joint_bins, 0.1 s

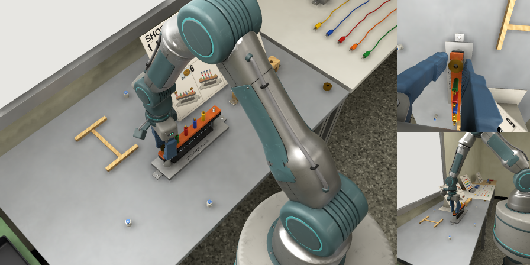R joints -5 38 117 0 25 103, 509 44 103, 0 0 -100, 99 -13 0, 32. Torso joints 276. Camera -98 416 1187, 43 -36 -82, -64 -77 0

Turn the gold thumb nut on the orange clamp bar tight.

126 128 128 127 128 86 90 128
